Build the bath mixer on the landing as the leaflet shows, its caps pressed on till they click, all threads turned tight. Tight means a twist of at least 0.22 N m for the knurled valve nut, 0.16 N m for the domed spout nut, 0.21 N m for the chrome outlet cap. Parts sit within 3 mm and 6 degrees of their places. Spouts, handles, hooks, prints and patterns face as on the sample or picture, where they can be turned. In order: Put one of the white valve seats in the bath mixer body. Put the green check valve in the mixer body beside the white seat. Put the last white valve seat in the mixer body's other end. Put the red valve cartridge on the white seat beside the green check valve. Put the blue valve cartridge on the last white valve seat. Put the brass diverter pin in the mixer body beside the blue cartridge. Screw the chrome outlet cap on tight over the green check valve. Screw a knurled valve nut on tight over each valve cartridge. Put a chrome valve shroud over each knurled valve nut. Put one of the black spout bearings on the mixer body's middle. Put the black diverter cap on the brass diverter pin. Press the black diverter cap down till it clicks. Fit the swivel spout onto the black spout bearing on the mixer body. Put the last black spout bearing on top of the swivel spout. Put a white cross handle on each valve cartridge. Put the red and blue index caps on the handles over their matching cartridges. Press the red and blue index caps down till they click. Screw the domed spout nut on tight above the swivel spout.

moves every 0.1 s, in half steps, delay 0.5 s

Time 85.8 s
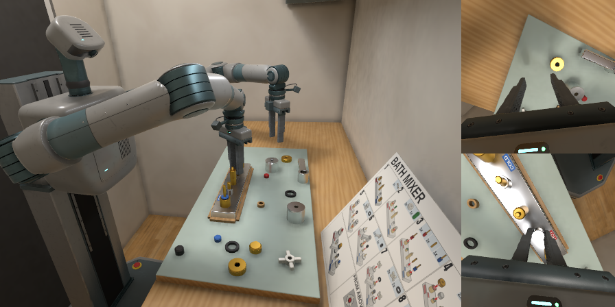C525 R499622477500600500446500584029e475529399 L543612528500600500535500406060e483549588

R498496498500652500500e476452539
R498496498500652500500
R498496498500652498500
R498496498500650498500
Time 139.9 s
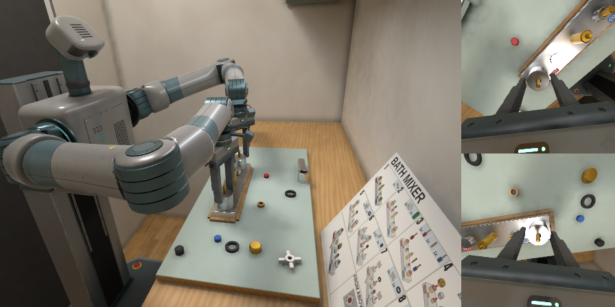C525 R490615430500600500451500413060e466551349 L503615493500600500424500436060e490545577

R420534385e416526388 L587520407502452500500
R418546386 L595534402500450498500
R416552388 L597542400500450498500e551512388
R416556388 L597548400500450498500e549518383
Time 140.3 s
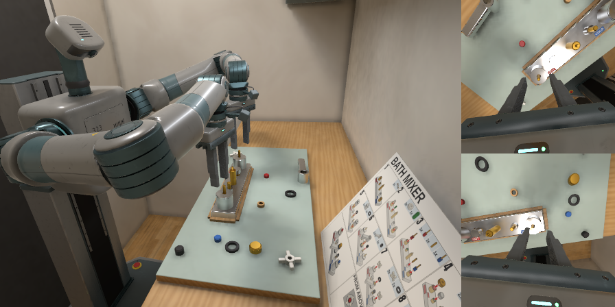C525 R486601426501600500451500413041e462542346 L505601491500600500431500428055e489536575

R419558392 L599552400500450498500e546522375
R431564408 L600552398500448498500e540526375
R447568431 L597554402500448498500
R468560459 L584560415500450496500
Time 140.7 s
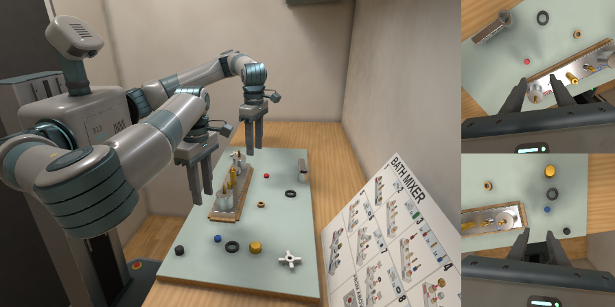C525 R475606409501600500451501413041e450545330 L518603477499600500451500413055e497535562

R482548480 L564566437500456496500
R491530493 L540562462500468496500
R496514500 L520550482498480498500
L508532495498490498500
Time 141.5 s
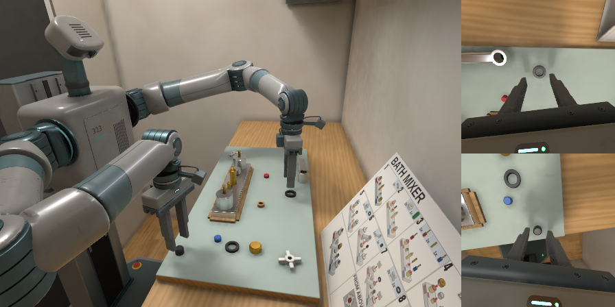C525 R460623389500600500451500413041e428558310 L543621452499600501498501400055e507543529

hold
hold
hold
L498498504
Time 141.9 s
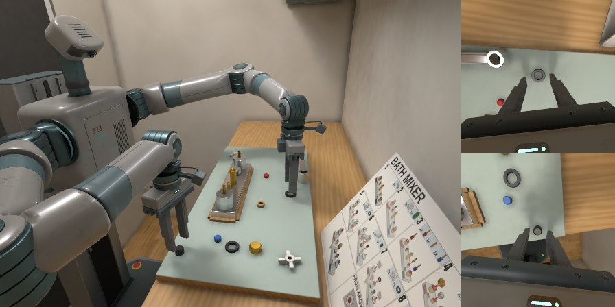C525 R460623389500600500451500413041e428558310 L544624451500600500501500400055e508546528

R498498504
hold
L498498504
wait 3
L498508500500498500500
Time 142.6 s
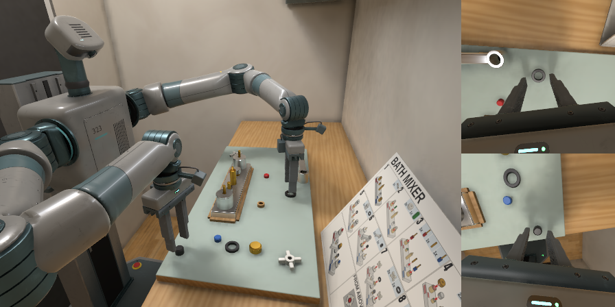C525 R460623389500600500451500413041e429558310 L544624451500600500501500400055e508546528

L500516500
L500530498
R500498502 L500538498
L500536498
L500528500
Le501508494
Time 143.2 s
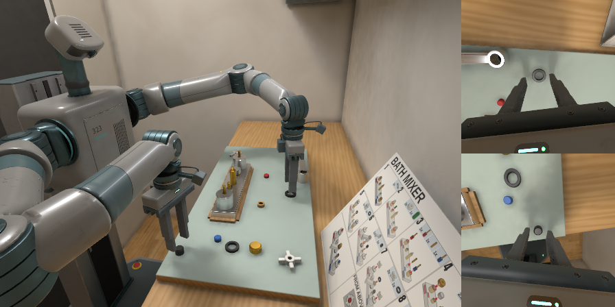C525 R460623389500600500451500413041e429558311 L544624452500600500501500400055e508546529

hold
hold
hold
hold
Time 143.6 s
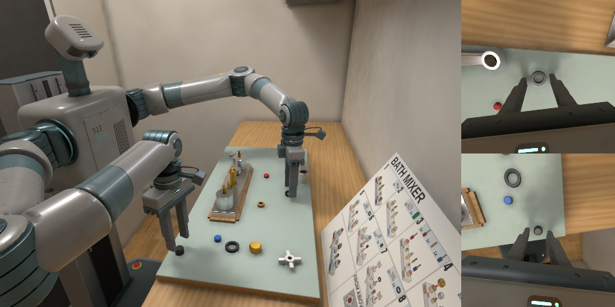C525 R461623389500600500451500413041e429558311 L544629451500600500501500400055e509549528

L498498500500500500478
hold
hold
L498498502
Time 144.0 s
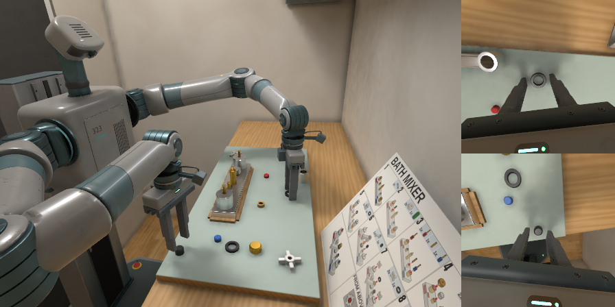C525 R461623389500600500451500413041e429558311 L544631451500600500501500400055e509550528

L498496502500500500495
L498486502
L496470502
L490442503
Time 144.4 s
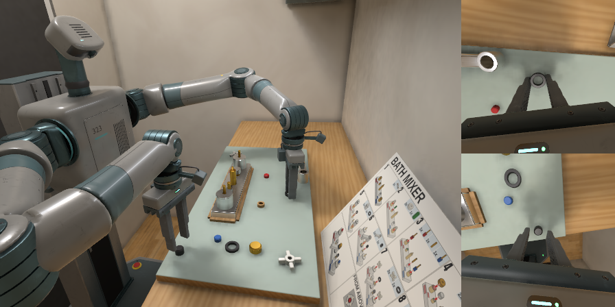C525 R461623389500600500451500413041e429558311 L544631451500600500501500400037e509550528

L477418506
L445408514e487444527
L410410521e482440544
L384418528e479440552
L370424529e477444555
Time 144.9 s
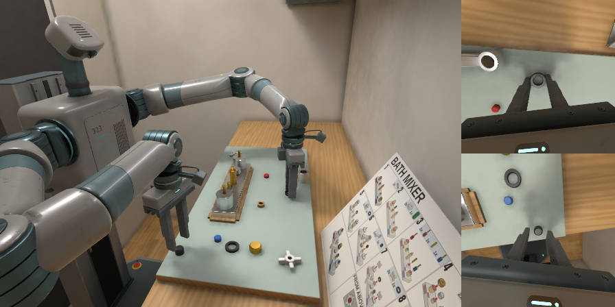C525 R461623389500600500451500413041e429558311 L544630451500600500501500400037e508549528

L366428531e477448551
L364430532e475448547
L364430532
L366434531
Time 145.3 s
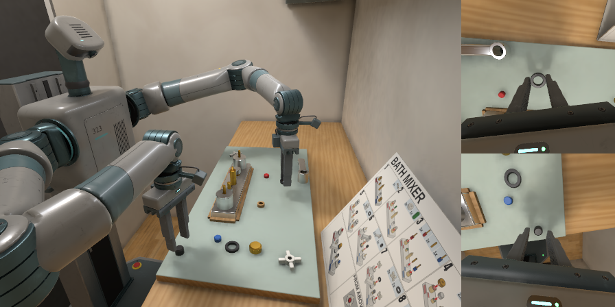C525 R461623389500600500451500413041e429558311 L538618452501600500501500400037e507541532

L380454528
L402482522
L435506515
L465522508
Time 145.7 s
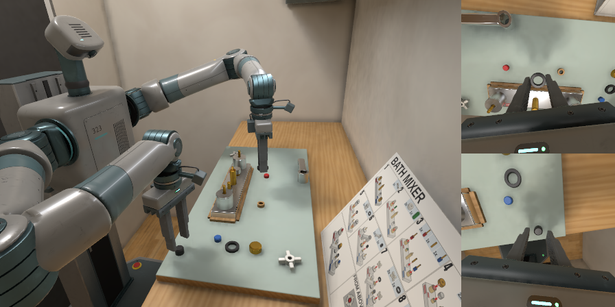C525 R461623389500600500451500413041e429558311 L519607457501600500501500400037e503532540

L484520504
hold
hold
L496500502
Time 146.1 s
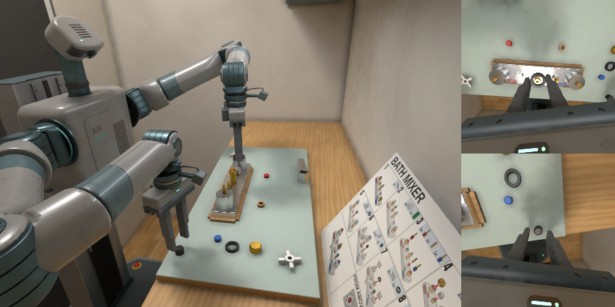C525 R460623389500600500451500413041e429558311 L500599461501600500501500400037e499526546

hold
hold
L498510502
L498524502
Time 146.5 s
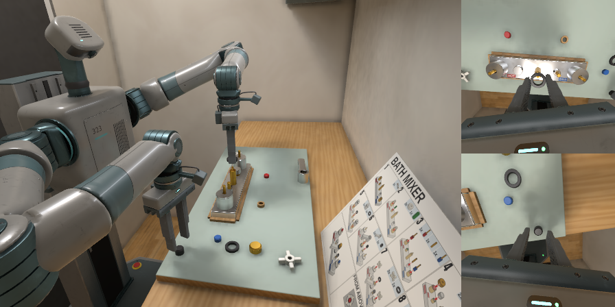C525 R461623389500600500451500413041e429558311 L496602461500600500502500400037e500527546

L498538502e508518499
L498546502
L498542500
L498540502
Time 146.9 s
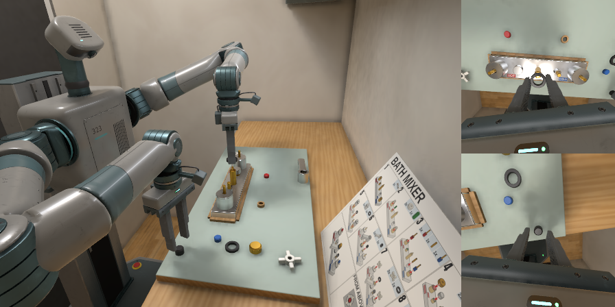C525 R461623389500600500451500413041e429558311 L496602462500600500501500400037e500527546

L498544500
L498552500
L498562500
L498566502
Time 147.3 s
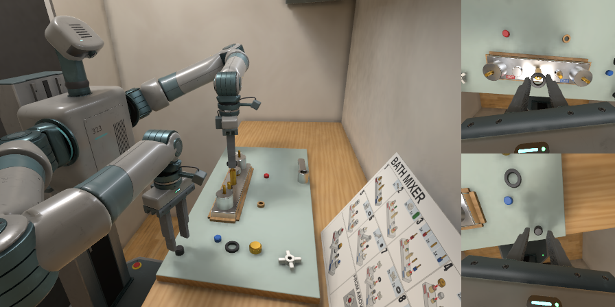C525 R461623389500600500451500413041e429558311 L496607462500600500501500400037e500529546

L498556502
L498544502
L498526502
hold
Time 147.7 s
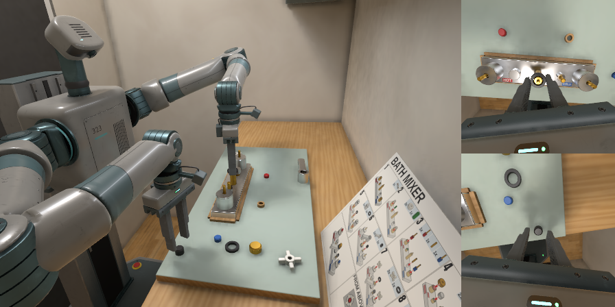C525 R461623389500600500451500413041e429558311 L496614462500600500501500400037e502533545

hold
hold
hold
R498508502 L498500500500502500510
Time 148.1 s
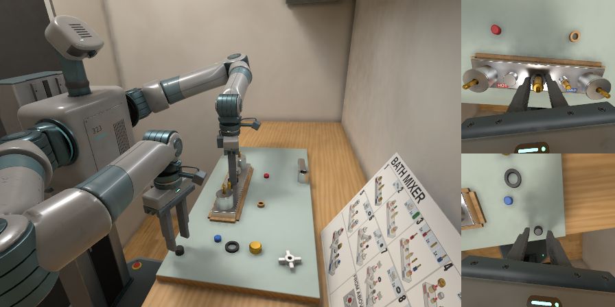C525 R461623389500600500451500413041e429558311 L496623462500600500501500400037e504539545

R496518502 L498496500500502500509
R496530502 L498486500
R498538500 L498468500e494478503
R498536500 L498438502
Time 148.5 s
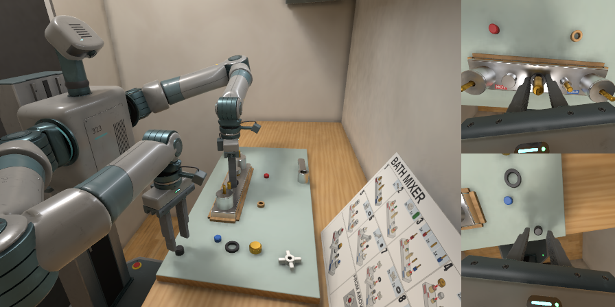C525 R461623389500600500451500413041e429558311 L496625462500600500501500400037e504540545

R498528500 L498410502500502500500
R498516502 L500384502500514500500
R498506502500500500477 L509374505500532500500
L544400516500558500500
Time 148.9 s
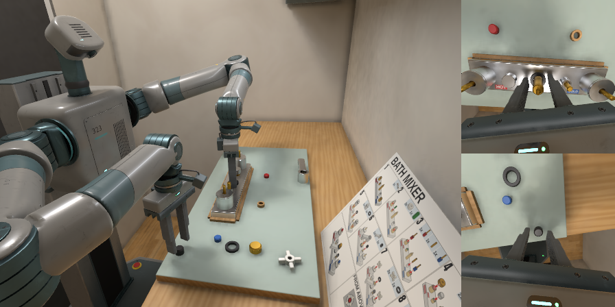C525 R460626389500600500451500413041e429560311 L496624462500600500501500400046e504540544

R498498502 L583438526500580500509e493502527
R500486502 L616476537500594500500
R500468504 L633498543500600500500
R505438512500500500494e511462507 L641508546500602498500
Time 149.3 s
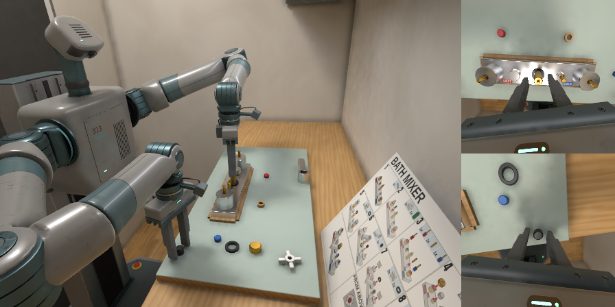C525 R460631389500600500451500413041e429563311 L496611462500600500497500400046e502533546

R513414525e526442520 L643510546500602498500
R527408554 L643512548500602498500
R545412584 L645514546500602498500e513538491
R559420609 L645514546500602496500e514534482
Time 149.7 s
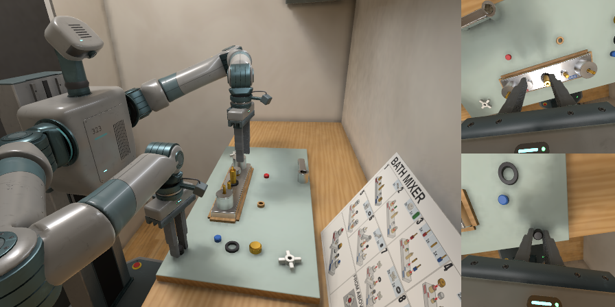C525 R460630389500600500451500413023e429563311 L508601465500600500459500409055e500531549

R566426620 L641518544500600496500e516530474
R567430624 L620528538500596496500
R567432626 L591540529502586496500
R567442628 L556544519502564496500
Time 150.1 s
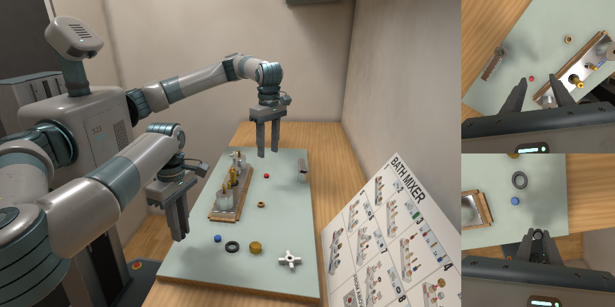C525 R463618393500600500451500413023e432556313 L530602472499600499418499443055e501538552

R571452632e583464626 L527542509502542496500
R572468636 L510528503
R574484633
R564508618
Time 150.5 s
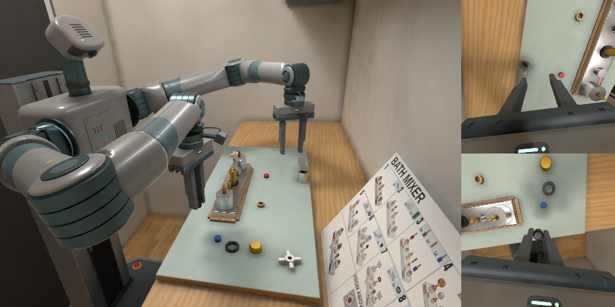C525 R473607411499600500451499413023e449547328 L551605478499600499400499491055e503543549

R552530595
R532542561
R517542530
R505528512
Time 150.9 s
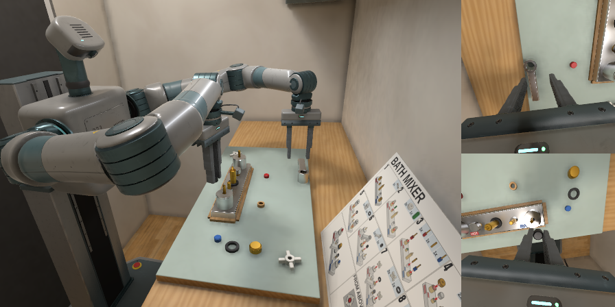C525 R484600431499600499451499413023e462541347 L556612480500600500401500514055e504548548

R500516502
hold
hold
hold
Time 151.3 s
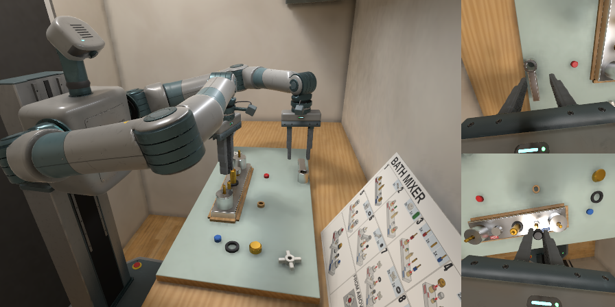C525 R492603445499600499451499413023e471542364 L556612480500600500401500515055e505548548

hold
hold
hold
R496498496
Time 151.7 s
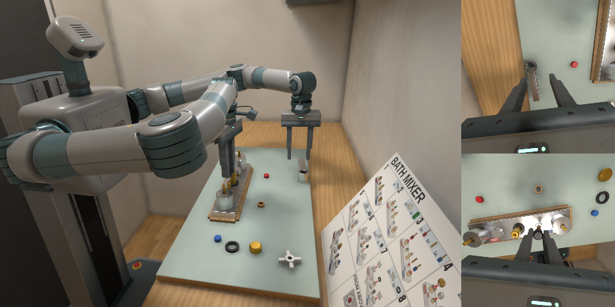C525 R493607447500600500451500413023e472544365 L556612480500600500401500515055e505548548

R495498494 L498496496
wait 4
R498506498
R498516498500500498500 L496498498
R500524498
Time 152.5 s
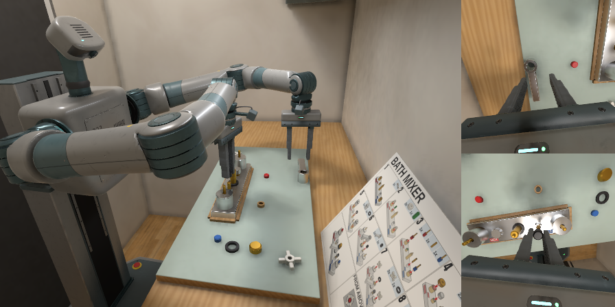C525 R493607446500600500451500413023e472545364 L556612480500600500401500515055e505548548

R500528498
R500528498
R498526498
R498522498
R498518500
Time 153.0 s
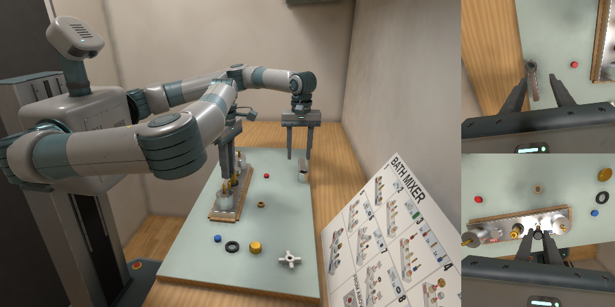C525 R493608446500600500451500413023e472545364 L556612480500600500401500515055e505548548

R498512500
hold
hold
hold
